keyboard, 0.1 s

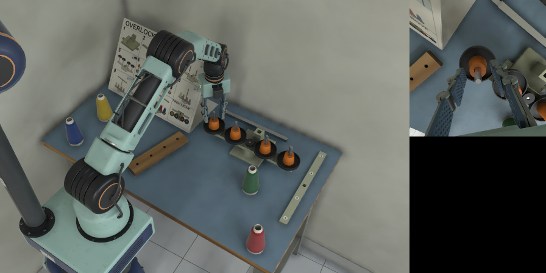R 23 1203 1148, 0 100 1, 96 0 29, 47. Base. Camera 2083, -1 75 66, 100 1 0

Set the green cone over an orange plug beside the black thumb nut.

> d1 r15 s2
